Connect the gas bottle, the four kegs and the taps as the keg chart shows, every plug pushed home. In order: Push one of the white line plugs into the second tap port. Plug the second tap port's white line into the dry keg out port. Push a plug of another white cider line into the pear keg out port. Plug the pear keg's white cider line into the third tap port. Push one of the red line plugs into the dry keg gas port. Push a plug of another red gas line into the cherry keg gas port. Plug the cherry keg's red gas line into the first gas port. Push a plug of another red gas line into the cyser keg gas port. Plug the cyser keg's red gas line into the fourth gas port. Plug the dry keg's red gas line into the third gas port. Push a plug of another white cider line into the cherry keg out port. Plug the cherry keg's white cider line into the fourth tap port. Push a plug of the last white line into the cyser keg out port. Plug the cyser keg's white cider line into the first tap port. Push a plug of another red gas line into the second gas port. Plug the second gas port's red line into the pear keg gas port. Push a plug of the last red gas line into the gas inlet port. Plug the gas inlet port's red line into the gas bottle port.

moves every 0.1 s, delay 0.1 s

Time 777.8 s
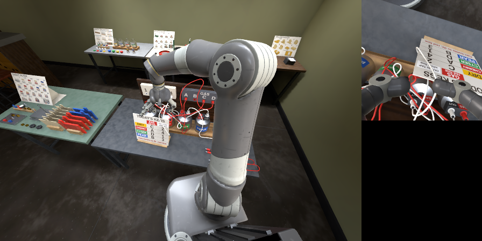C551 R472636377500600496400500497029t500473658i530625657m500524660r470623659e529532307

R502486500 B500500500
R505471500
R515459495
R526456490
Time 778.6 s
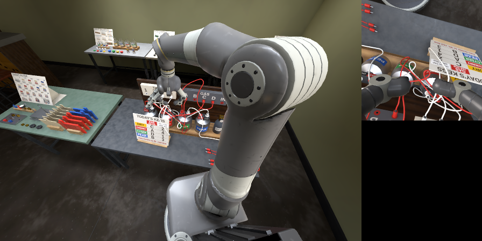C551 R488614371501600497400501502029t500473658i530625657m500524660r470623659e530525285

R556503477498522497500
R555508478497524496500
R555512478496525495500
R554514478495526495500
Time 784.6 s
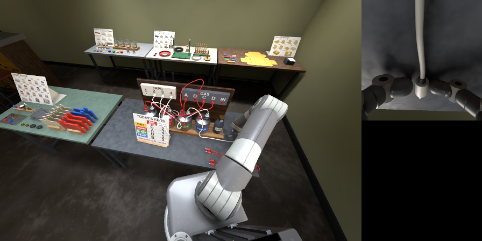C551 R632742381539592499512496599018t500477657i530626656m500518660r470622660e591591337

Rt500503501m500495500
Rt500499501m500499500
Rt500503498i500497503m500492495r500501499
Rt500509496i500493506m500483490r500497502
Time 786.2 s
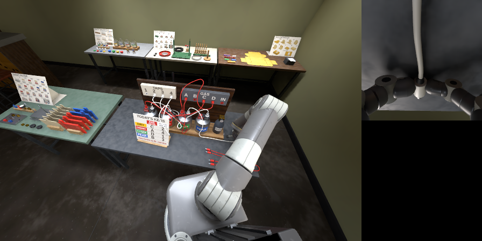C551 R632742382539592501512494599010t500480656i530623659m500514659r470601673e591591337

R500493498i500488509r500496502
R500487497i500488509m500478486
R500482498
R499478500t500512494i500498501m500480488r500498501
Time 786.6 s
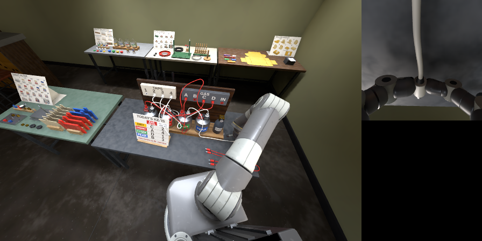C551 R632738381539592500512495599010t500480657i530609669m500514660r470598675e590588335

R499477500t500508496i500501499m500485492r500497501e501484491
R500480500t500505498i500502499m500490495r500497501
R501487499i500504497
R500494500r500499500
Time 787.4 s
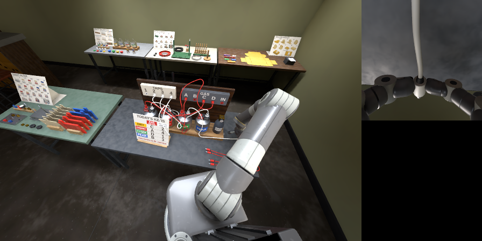C551 R632728381539592499512497599011t500479657i530601674m500514660r470594677e590580332

R499489499499497500500
R497476498497493500500
R493461494495487500500t500507497m500489494r500501500
R489453491493480499500t500508496m500486492
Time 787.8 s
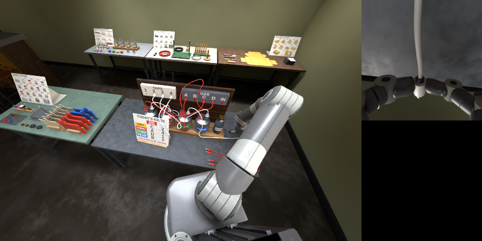C551 R630718380539592499501501600011t500479657i530601674m500514660r470594677e587572328

R486448490492477498500t500510495m500484491e485457475
R484449488491476497500t500511494m500482489e482459473
R483451489491475496500t500513493m500480487e478461474
R483453490490476496500t500514492m500478486e477465476
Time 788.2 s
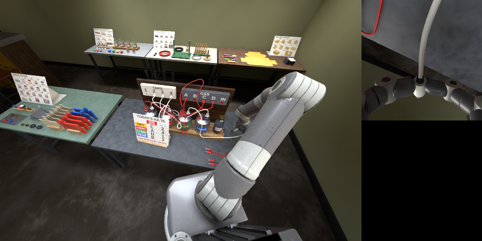C551 R624698376542591503469512594011t500480657i530601674m500513660r470595676e582557319

R483456492489477496500e477469478
R483460493488477495500t500515493m500477486e477474479
R482463494487477495500
R482466496487477495500
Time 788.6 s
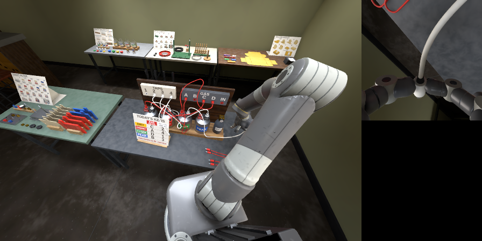C551 R616677372548588505436531570010t500480657i530601674m500514660r470595677e568541307

R483469498487477495500
R484472500486478495500
R484475501485478495500
R484478503486478495500
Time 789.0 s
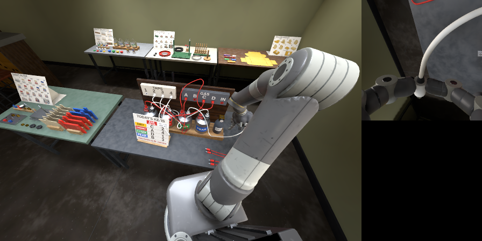C551 R609665372552585505421546541010t500481657i530601674m500514660r470595677e562536302

R485480505486478495500
R485482505486479495500
R484485506486478495500
R483487507486478495500
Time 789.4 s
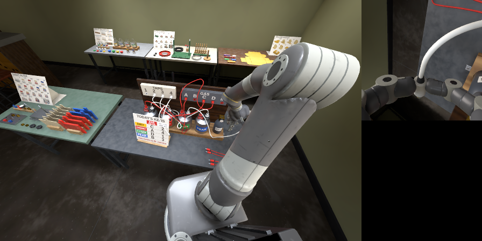C551 R603657374556582505418556502010t500481657i530601674m500514660r470595677e555532299

R482488508487478495500
R482490508488478495500e495497497
R481492509488477494500
R480494510489477494500
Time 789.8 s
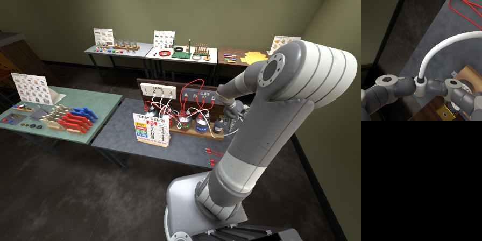C551 R595652378560579510428559463010t500481657i530601674m500514660r470595677e551531298

R478495511490477493500
R476497510491477492500
R474499510491477492500
R472501511492476491500
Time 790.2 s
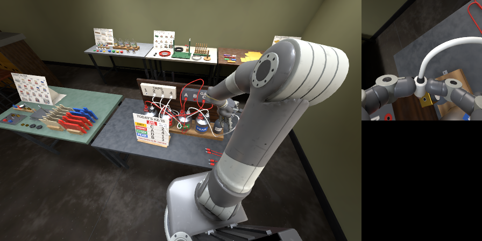C551 R585650383564574520454557432010t500481657i530601674m500514660r470595677e547530298

R470503511493476489500m500475485
R467505510494477488500
R463507509494478487500
R461509509494479486500
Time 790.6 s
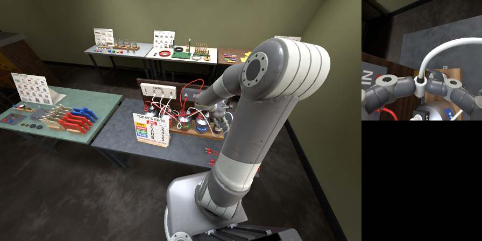C551 R571652388566566535492553416010t500481658i530601674m500514661r470595677e543530301

R459511509494480485500e492511527
R457514509494481484500e489515532
R456515510494481483500e482519536
R456517511493482481500e476522538
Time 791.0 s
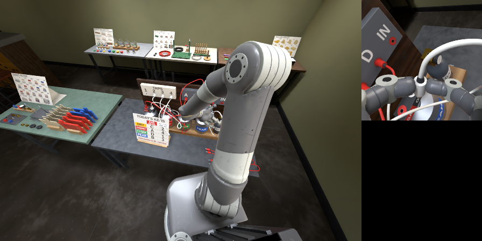C551 R552656392567555550530542414010t500481658i530601674m500514661r470595677e539535312

R459518512492484481500e471526538
R463519514491485481500e468527535
R472518517490487481500e470526530
R481517518491489483500
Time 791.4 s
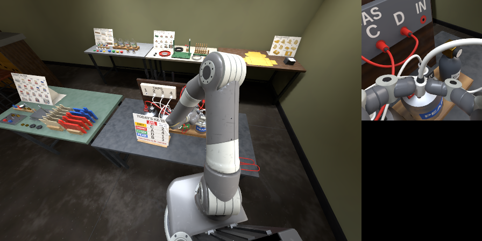C551 R535664399568543560559517421010t500481658i530601674m500514661r470595677e527546328

R492514518494493489500
R501509515496496495500
R504504509t500514493m500477486r500499500
Rt500514492m500476485
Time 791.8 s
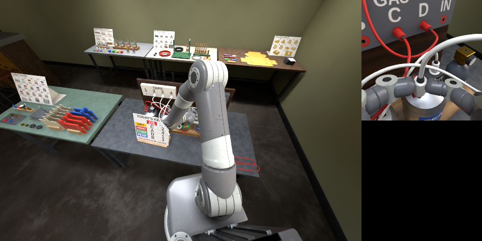C551 R533669406568539562568500426010t500481658i530601674m500514661r470594677e520554336

R500500500500500500500m500477486
Rt500511495i500505497m500482490r500498501
Rt500507497m500487494
Rm500487493r500499500
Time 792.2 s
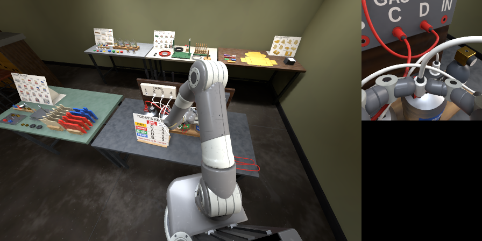C551 R533670406568539562568500426010t500480658i530602674m500514661r470593677e520554336

Ri500504497r500501500
Rt500508496i500504497r500502499
hold
hold
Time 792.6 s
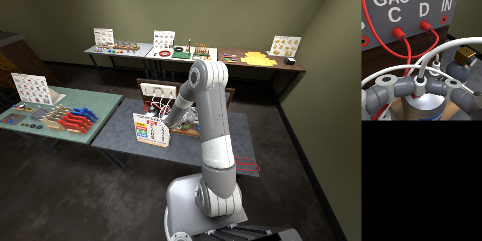C551 R533670406568539562568500426011t500480658i530602674m500514661r470594677e520554336

hold
hold
hold
hold
R507500508
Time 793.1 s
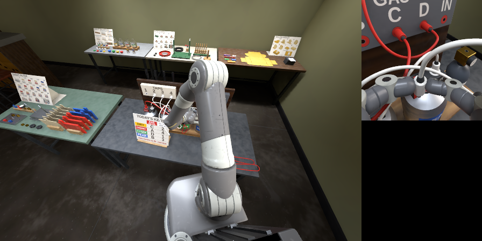C551 R533670406568539562568500426011t500480658i530602674m500514661r470594676e520554336

R514501516499499499500
R516502519498499499500
R515502518498499500500t500509496m500485492e513503504
R513501514t500508496m500487493
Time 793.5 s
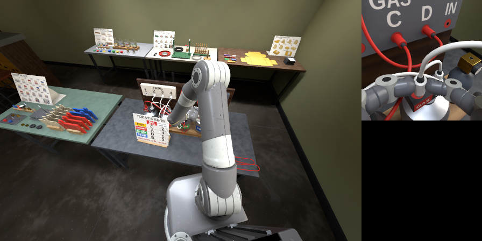C551 R539670414568539562568498427011t500480658i530602674m500514661r470594676e524555338

R510501511499499500500t500509495m500484491
R506500507t500508496m500487492
Rt500509495m500484491
R501500500t500511494m500482489
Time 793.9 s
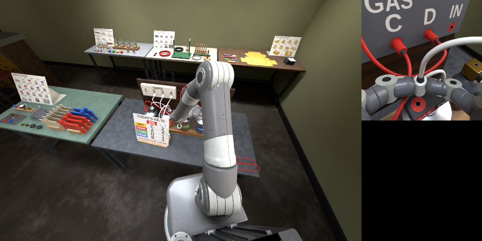C551 R542670417567540563569497428011t500480658i530602674m500514661r470594676e526556338

Rt500512494m500480488
Rt500514493m500478486
Rt500515492m500476485
Rt500516491m500475484
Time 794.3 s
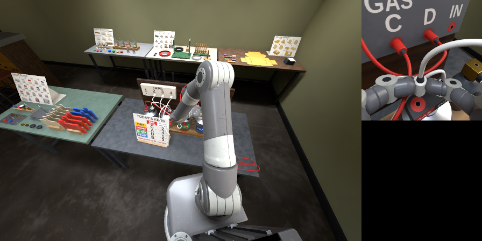C551 R542670417567540563569498428010t500480658i530602674m500514661r470594676e526556338

hold
hold
R501507501500501500500
R501514501501502500500
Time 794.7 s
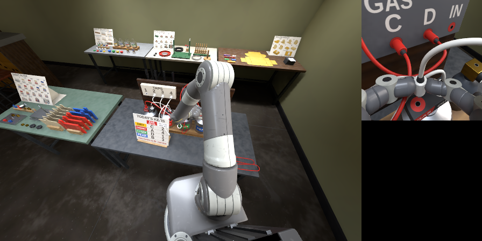C551 R542671417567540563569498428010t500480658i530602674m500513661r470594676e526556338

R501516501
R500515500t500514492m500477485
R500512500t500516491m500475484
R500510500
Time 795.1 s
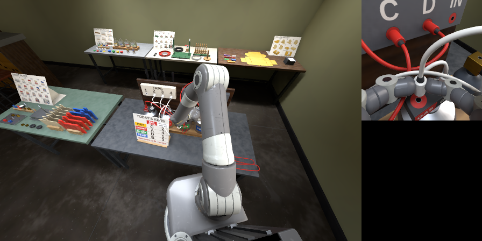C551 R542677417568539562568499426010t500480658i530602674m500514661r470594676e524560342

R499509500e501508506
R499508499
R500508500
R500507500
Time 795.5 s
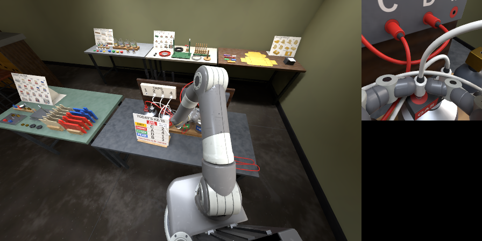C551 R542680417568540562568499427010t500481658i530602674m500514661r470594676e525563344

R500506500
R500506500
R500505500
hold
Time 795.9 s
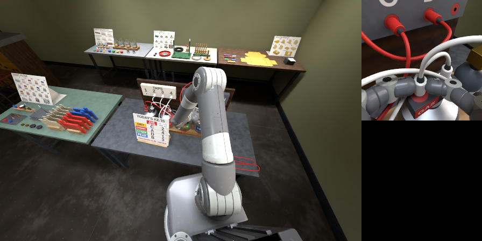C551 R542681417568539562568499427010t500481658i530602674m500514661r470594676e524564345

hold
hold
hold
hold
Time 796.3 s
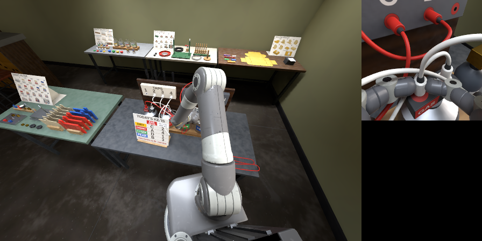C551 R542681417568539562568499426010t500481658i530602674m500514661r470594676e524564345

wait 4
Rt500515491r500501500
Rt500511494m500482489r500508496
Rt500503497i500512492m500496495r500520489
R500501500t500497500i500518487m500506499r500522486
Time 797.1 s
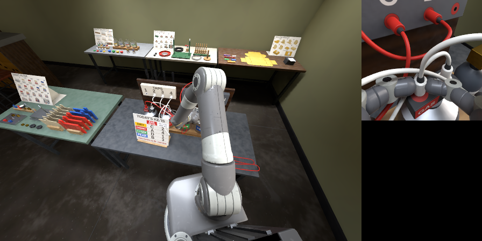C551 R542681417568539562568499426011t500480658i530603673m500514661r470602673e524564345

Rt500496500i500518487m500507499r500519487
Rt500496501m500507500r500514489
R500501500t500496501m500504500
Ri500505496m500501500r500505496
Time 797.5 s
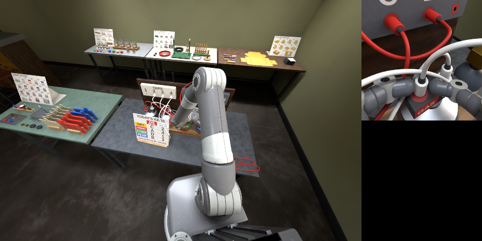C551 R542681417568539562568499426020t500478657i530619662m500521660r470621659e524564345

Rt500497501i500505496
R501501501495499503500m500499500
R501501501489498507500
R502500501487497509500
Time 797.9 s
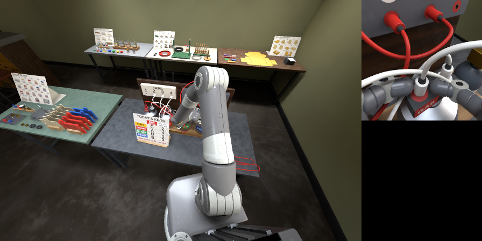C551 R542682417565547559569496427022t500477657i530624658m500521660r470625657e528561343

R502500501486497509500
R501500501486497509500t500498502
R501499502487498508500
R502499501492499506500
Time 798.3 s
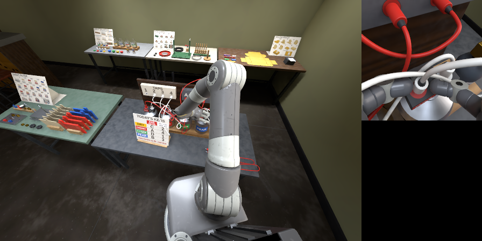C551 R543682417557564552572492431022t500476658i530625657m500521660r470625657e536556339

Rt500499501
hold
Rt500504500m500496500
Rt500505500m500495500
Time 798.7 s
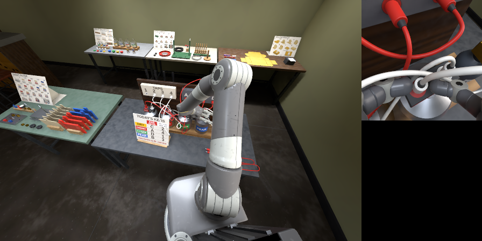C551 R543682417554568550573491432021t500476658i530625657m500520660r470625657e539554337

Rt500505500m500495500
Rt500499500m500495500
Rt500502499i500499501m500495498r500499501
Rt500508496i500495504m500486493r500494505
